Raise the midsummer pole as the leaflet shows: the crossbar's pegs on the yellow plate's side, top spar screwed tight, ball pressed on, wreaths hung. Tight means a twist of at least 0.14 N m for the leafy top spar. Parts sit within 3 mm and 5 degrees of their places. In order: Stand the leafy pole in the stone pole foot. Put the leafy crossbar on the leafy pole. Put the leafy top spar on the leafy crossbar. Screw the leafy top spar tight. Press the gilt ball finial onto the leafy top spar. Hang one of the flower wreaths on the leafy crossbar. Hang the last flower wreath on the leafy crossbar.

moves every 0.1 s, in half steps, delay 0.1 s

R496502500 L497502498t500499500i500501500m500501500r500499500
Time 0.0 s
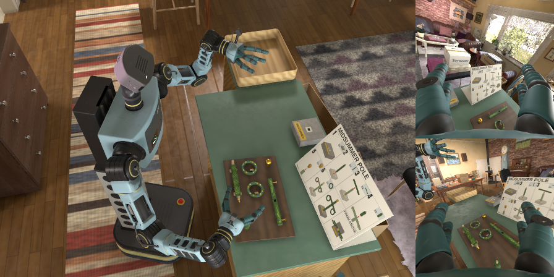C554 R527788393551507586585511449111t519434631i519566631m481566631r481434631e439823377 L547743522587507451455467417112t519566631i519434631m481434631r481566631e478808572

L498498499t500488500i500512500m500512500r500488500
L496492500
L492490498t500489500i500511500m500511500r500489500
Lt500489500i500511500m500511500r500489500
L495496497t500489500i500511500m500511500r500489500
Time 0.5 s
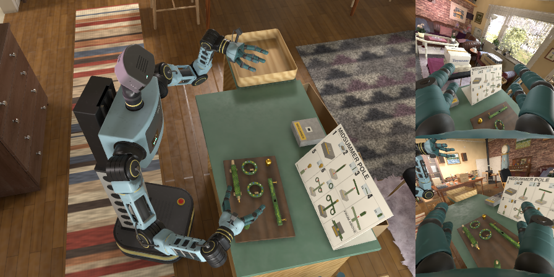C554 R527788393551508586585511449111t519434631i519566631m481566631r481434631e439823377 L547742522587507450455466417091t519553631i519446631m481446631r481554631e479808573

Lt500489500i500511500m500511500r500489500
Lt500489500i500511500m500511500r500489500
Lt500489500i500511500m500511500r500489500
Lt500489500i500511500m500511500r500489500
Lt500490500i500511500m500511500r500489500
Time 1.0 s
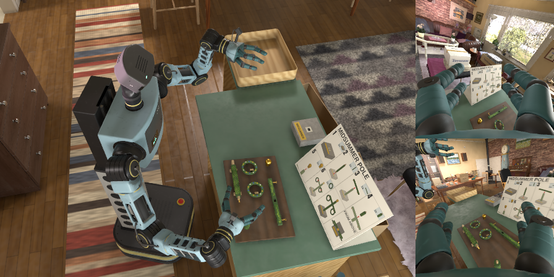C554 R527788393551508586585511449111t519434631i519566631m481566631r481434631e439823377 L547742522587507450455466417058t519536631i519462632m481462632r481538632e479807573

L493500496t500495500i500505500m500505500r500495500
L491500495t500496500i500505500m500505500r500495500
Lt500495499i500506499m500506499r500494499
Lt500499500i500502500m500502500r500498500
Li500502500m500502500r500498500
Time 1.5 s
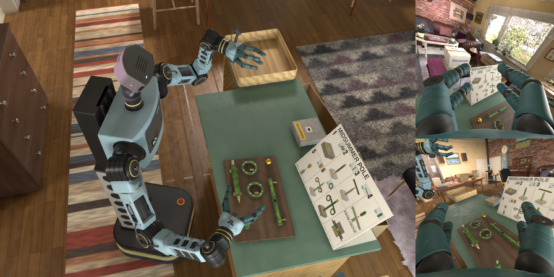C554 R527788393551508586585511449111t519434631i519566631m481566631r481434631e439823377 L546742521587507450455466417039t519526631i519471631m481471631r481529631e479807572

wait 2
R497500498 L497498498
R497492498e516484500 L497490498e502492497
R497478498e516470500 L495476497e502478497
R497462498e516454500 L495460497e502462497
R495446497e519442499 L495446497e505448498
R495436497e520436497 L495436497e509438500
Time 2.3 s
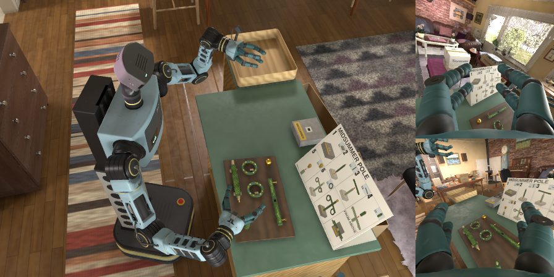C554 R527785393551508586585511449111t519434631i519566631m481566631r481434631e439820377 L546738521587507450455466417039t519528631i519472631m481472631r481528631e479804573

R495438497e520436497 L497438498e506440501
R497446498e519440499 L496442500e503444499
R496450500e518442501 L496448500e501450498
R496452500e518442501 L494448499e502452497
R496452500e516442500 L495450497e500452496
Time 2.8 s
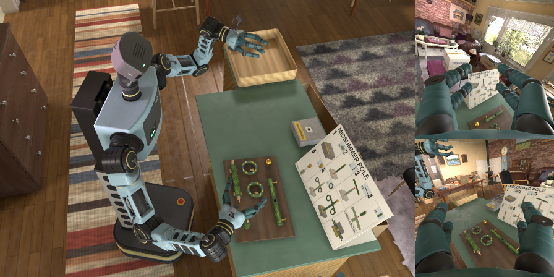C554 R527772393551508586585511449111t519434631i519566631m481566631r481434631e439808376 L546726521587507450455466417039t519528631i519472631m481472631r481528631e480791573

R497450498e518440501 L495448497e500450496
R497448498e518440501 L495448497e500450496
R495450497e518440501 L495448497e500450496
R495454497e515442502 L495450497e498452495
R495462497e513444505 L497460498e494460494
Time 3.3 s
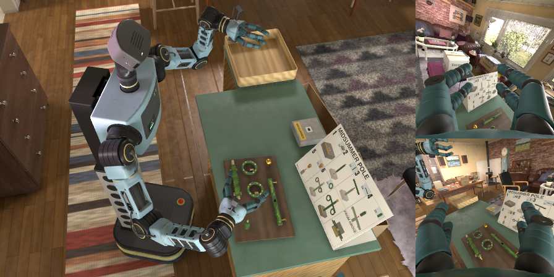C554 R527761393551508586585511449111t519434631i519566631m481566631r481434631e439797376 L546715521587507450455466417039t519528631i519472631m481472631r481528631e480781573

R497476498e516458504 L497474498e494474494
hold
hold
hold
hold
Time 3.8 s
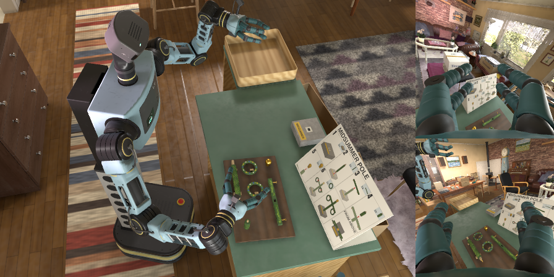C554 R527756393551508586585511449111t519434631i519566631m481566631r481434631e438791377 L546710521587507450455466417039t519528631i519472631m481472631r481528631e479775572

hold
hold
B500501498
B499502491
B498504482
B497507474
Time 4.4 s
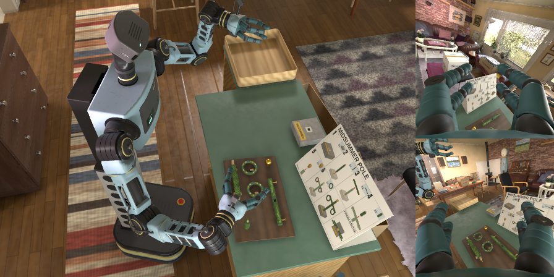C554 R527756392551508585585511448111t519434631i519566631m481566631r481434631e438791377 L547710520586507450455466418039t519528631i519472631m481472631r481528631e480775572

L493498496 B497510466
B496512458
R498502496 B496514450
B496516444
B496517438
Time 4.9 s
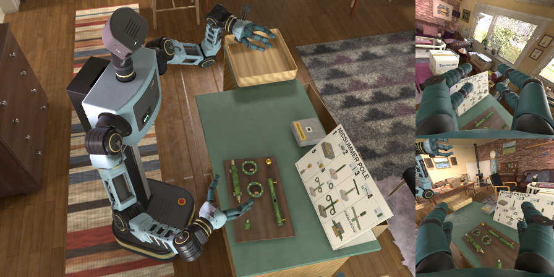C554 R513756383563508578577510437111t519434631i519566631m481566631r481434631e423791380 L550709507578507438444466425039t519528631i519472631m481472631r481528631e492775567

B495519432
B494521426
B494522422
B494522420
B493522418
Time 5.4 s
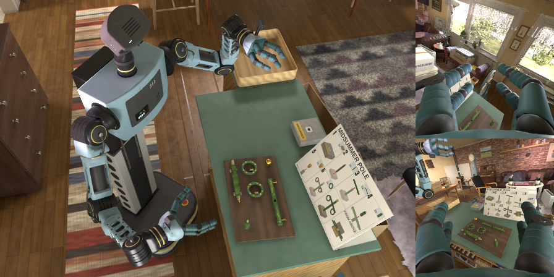C554 R485756370580508559558511419111t519434631i519566631m481566631r481434631e398791390 L554709481560507420426466442039t519528631i519472631m481472631r481528631e512775554

B493522416
B493523415
B493523416
B493522418
B493521421
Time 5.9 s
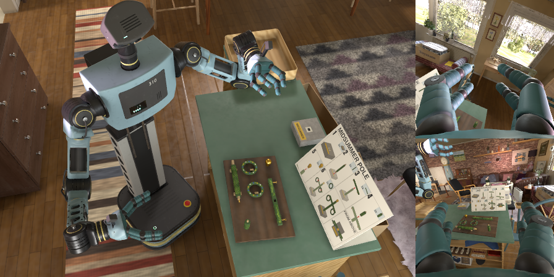C554 R449756367595508532531510405111t519434631i519566631m481566631r481434631e372790411 L548709451533507406412466467039t519528631i519472631m481472631r481528631e532775532

B494521424
B494520428
B495518434
B495516440
B495514447
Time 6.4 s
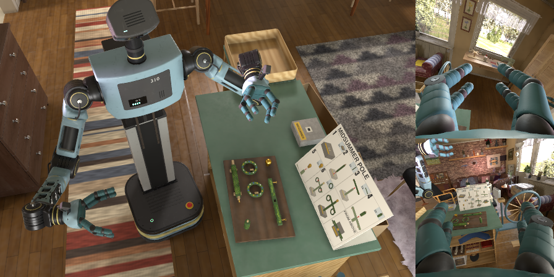C554 R420756369599507507506511401111t519434631i519566631m481566631r481434631e356790434 L537710426508507401406466490039t519528631i519472631m481472631r481528631e542774508

B495512453
B496510461
B497508470
B498506479
B499504487
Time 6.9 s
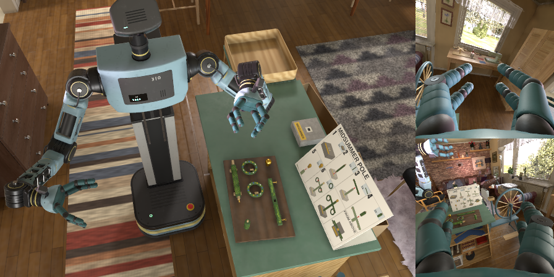C554 R400756378599507489488511401111t519434631i519566631m481566631r481434631e349790450 L525710412490507401406466507039t519528631i519472631m481472631r481528631e545774493

L493498501
hold
hold
hold
hold
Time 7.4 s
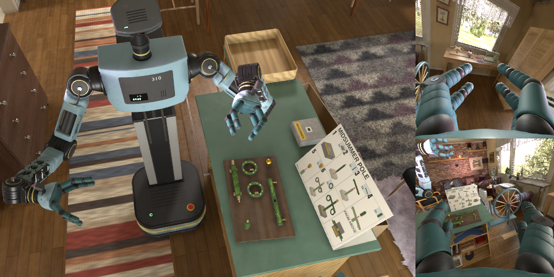C554 R398756379599507486486511402111t519434631i519566631m481566631r481434631e348790453 L524710411487507401406466510039t519528631i519472631m481472631r481528631e545773491

hold
R496500502 L495500502
L490506497502502504500
L483518486510504510500
L471538470521510523500
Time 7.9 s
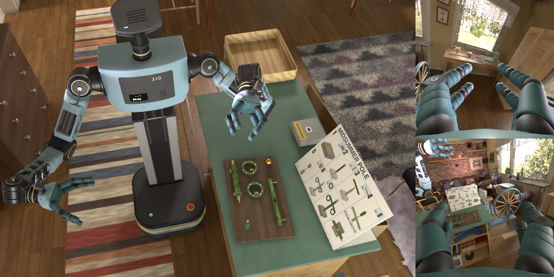C554 R398756379599507486486511402111t519434631i519566631m481566631r481434631e348790453 L524710411487507401406466510039t519528631i519472631m481472631r481528631e545774491

L458560453535514536500
L443584442550516546500e494502487
L428608436565516555500e495496484
L414634437580512562500e496492479
L403658445595508563500e493490475
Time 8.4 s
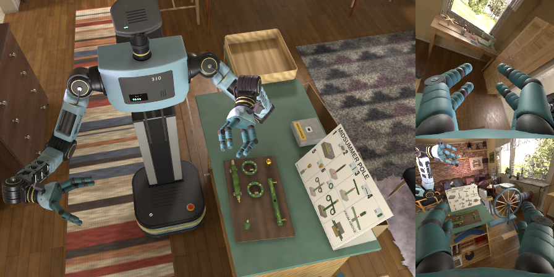C554 R398756379599507486485511402111t519434631i519566631m481566631r481434631e348790453 L517721403476524406417445507039t519528631i519472631m481472631r481528631e544773486

L395678459610498562500e492486470
L395694479624488557500e493480468
L401704504635474546500e496476470
L413706529642462534500e498470471
L428702554642450516500e498468471
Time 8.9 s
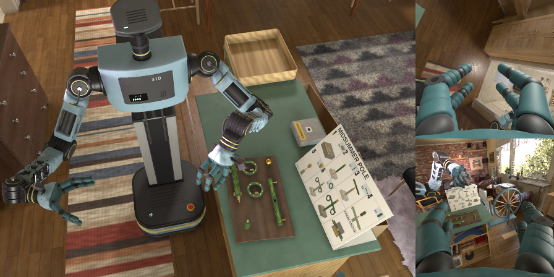C554 R398756379599507486485511402111t519434631i519566631m481566631r481434631e348790453 L494762394453571448452430448039t519528631i519472631m481472631r481528631e540769476

L450692573641438499500e500464472
L476678587635428480500e500462475
L504660594629418463500e500460475
L534640598619414448500e501458478
L561618595607410432500e502458480
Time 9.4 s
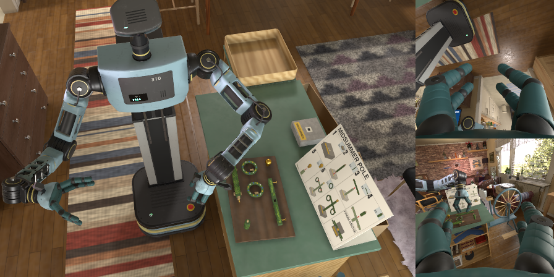C554 R398756379599507486485511402111t519434631i519566631m481566631r481434631e348790453 L484802410461591514493513401039t519528631i519472631m481472631r481528631e537763468

L585596590595410423500e504458484
L600574580583410414500e504460489
L609554571571414411500e505460491
L612534561559420412500e506462494
L608518552547428416500e507466495
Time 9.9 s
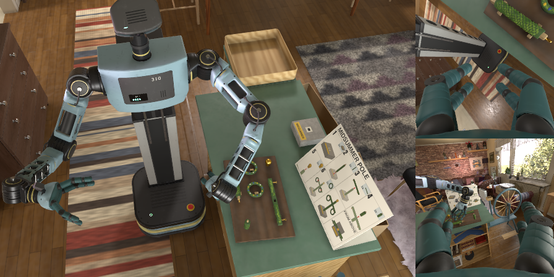C554 R398756379599507486485511402111t519434631i519566631m481566631r481434631e348790453 L502822429483579558569552449039t519528631i519472631m481472631r481528631e536754463

L600506543539436423500e506470497
L586498535531446433500e506476501
L570492526523458444500e504482498
L553492521516468459500e505486503
L534494513510480471500
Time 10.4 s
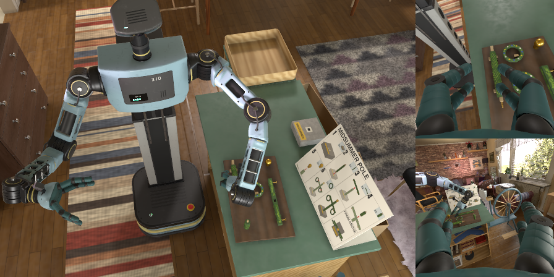C554 R398756379599507486486511402111t519434631i519566631m481566631r481434631e348790453 L523824438491567574599513500039t519528631i519472631m481472631r481528631e537748462

L516496509
hold
hold
hold
L496524511500500500500
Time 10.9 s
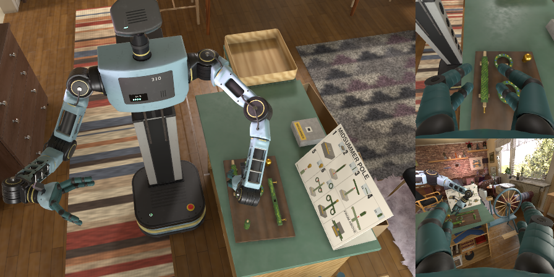C554 R398756379599507486486511402111t519434631i519566631m481566631r481434631e348790453 L528823439493564576600500509039t519528631i519472631m481472631r481528631e537746461

L494548522
L496568532
L494578535
L494582538
L494582538
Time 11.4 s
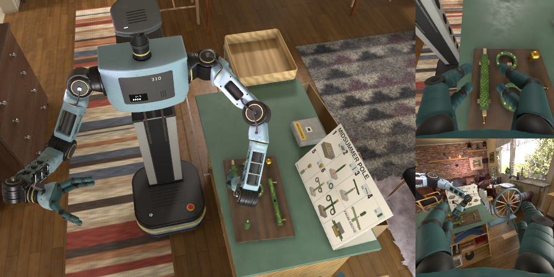C554 R398756379599507486486511402111t519434631i519566631m481566631r481434631e348790453 L527834444493564577600500510039t519528631i519472631m481472631r481528631e536751462

L493578540
L492570539
L494558535498500499500
L495546529
L495528520
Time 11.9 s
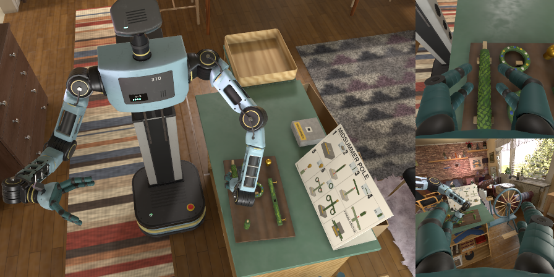C554 R398756379599507486486511402111t519434631i519566631m481566631r481434631e348790453 L527849452493564577600500509039t519528631i519472631m481472631r481528631e534759463

hold
hold
Lt500494500i500506500m500506500r500494500
hold
Lt500494500i500506500m500506500r500494500
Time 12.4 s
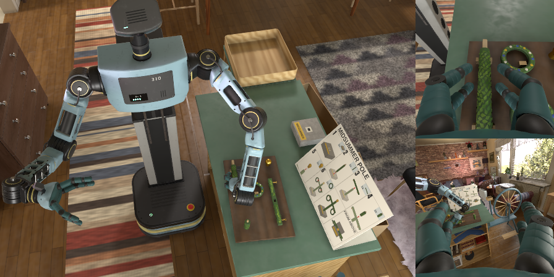C554 R398756379599507486486511402111t519434631i519566631m481566631r481434631e348790453 L526852453493564576600500509035t519525631i519474631m481474631r481526631e534761464

Lt500494500i500506500m500506500r500494500
Lt500494500i500506500m500506500r500494500
Lt500494500i500506500m500506500r500494500
Lt500494500i500506500m500506500r500494500
Lt500494500i500506500m500501500r500497500
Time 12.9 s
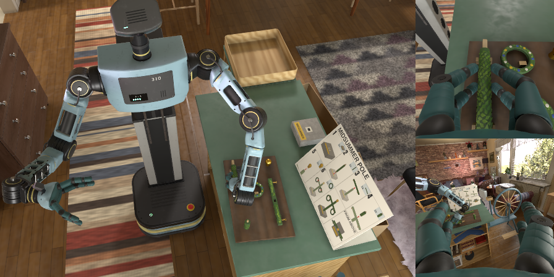C554 R398756379599507486486511402111t519434631i519566631m481566631r481434631e348790453 L526852453493564576600500509017t519516631i519483631m481482632r481518632e534761464

Lt500494499i500506499r500499499
Lt500494500i500506500
Lt500494500i500505500m500501499
Lt500495500i500505500
Lt500496500i500505500
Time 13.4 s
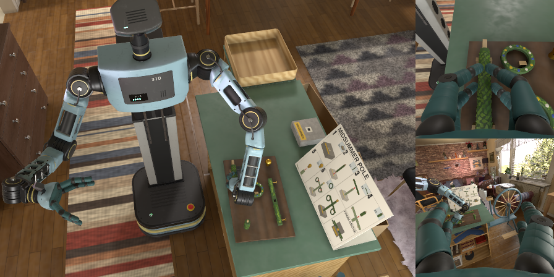C554 R398756379599507486486511402111t519434631i519566631m481566631r481434631e348790453 L527852453493564576600500509000t519507631i519491631m481481632r481518631e534761464

Lt500498498i500504498m500506498r500495498
Lt500493496i500511494m500514495r500488496
Lt500498498i500504497m500507498r500494498
Lt500498499i500503498r500495499
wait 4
L499500502
hold
hold
hold
L499480502
L502460505497500501500
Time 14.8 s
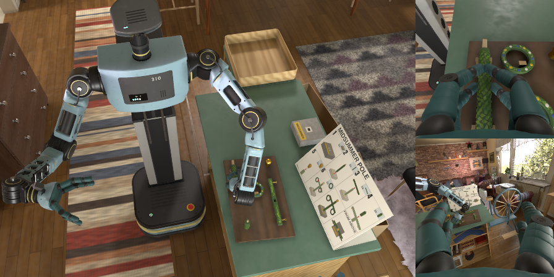C554 R398756379599507486486511402111t519434631i519566631m481566631r481434631e348790453 L527852453493564576600500509000t519506630i519493630m481482631r481517631e534761464

L524442523487498511500
L550438546475494525500
L582446570462490538500t500499499
R498502503 L604458584456488546500i500503499
L618468588451484546500
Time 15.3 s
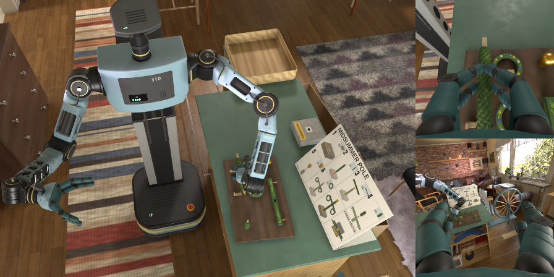C554 R397756379599507486486511402111t519434631i519566631m481566631r481434631e348790453 L532843457487570570599509511000t519506630i519493630m481483631r481517631e549750477

L625472584450480540500
L628474582448474535500
L629472580449472529500
L629472580449468522500t500497499
L628470579448464514500
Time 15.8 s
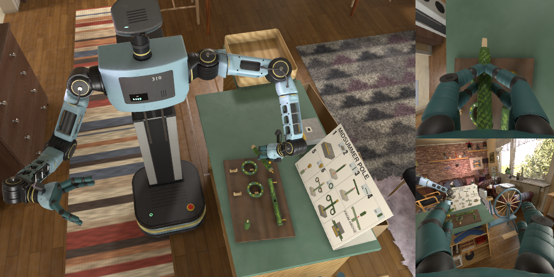C554 R398756379599507486486511402111t519434631i519566631m481566631r481434631e348790453 L560836475453582533588545514000t519506630i519493630m481483631r481517631e560743512

L626466578446462506500
L622464576446460497500
L618460576448458487500
L611458579449458476500
L606456585452460463500
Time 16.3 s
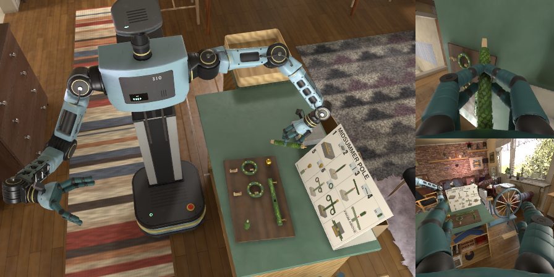C554 R398756379599507486486511402111t519434631i519566631m481566631r481434631e348790453 L588830489446583486581556517000t519506630i519493631m481483631r481517631e558740528

L596456594453462453500
L582462602457468441500
L566468606463474435500
L545482604472482436500t500498499e457514579
L527494594479488440500e454538568
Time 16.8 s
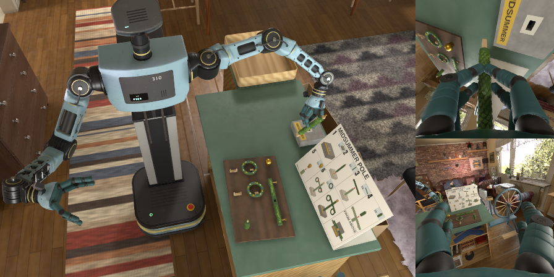C554 R398756379599507486486511402111t519434631i519566631m481566631r481434631e348789453 L612821508484584448592532523000t519506630i519493631m481483631r481517631e551734545

L509516577484494452500
L499528555488496464500
L494526531491498479500
L490516513
L489506503
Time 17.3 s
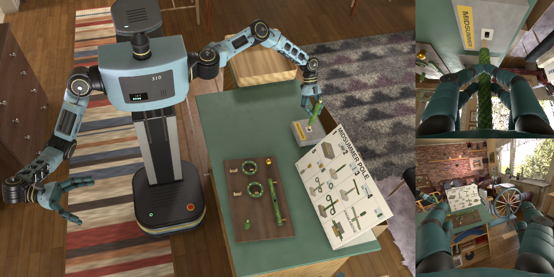C554 R398756379599507486486511402111t519434631i519566631m481566631r481434631e348789453 L619823523515577438597502526000t519506630i519493631m481483631r481517631e541738559

hold
hold
hold
L488502500500498500500
L488506500501496498500
L487512499502494497500
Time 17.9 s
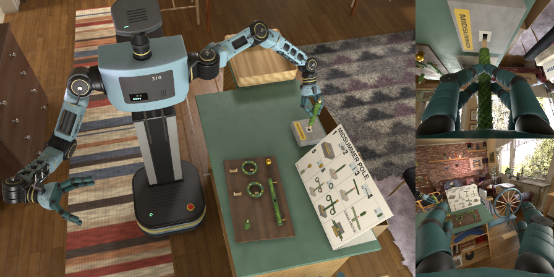C554 R398756379599507486486511402111t519434631i519566631m481566631r481434631e348789453 L619824523516576437597501526000t519506630i519493631m481483631r481517631e541739560

L487514499
L487514499
L488514500
L490516501
L488516500
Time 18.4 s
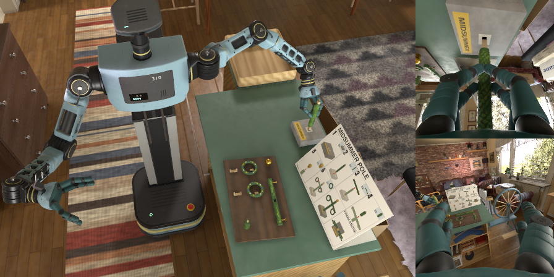C554 R398756379599507486486511402111t519434631i519566631m481566631r481434631e348789453 L618826523519576438596499528000t519506630i519493631m481483631r481517631e540740560

L489514499
L488512500
L488512500
L488514500
L487514499
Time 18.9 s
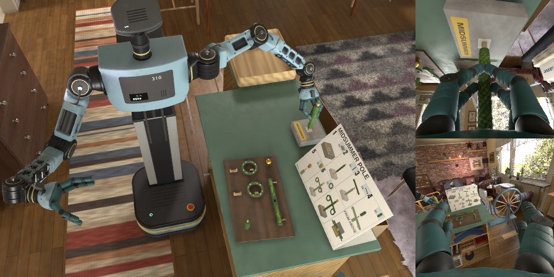C554 R398756379599507486486511402111t519434631i519566631m481566631r481434631e348789453 L619829523519576438596499528000t519506630i519493631m481483631r481517631e541742559

L488514498
L488514498
L487514499
L487512499
L487508499
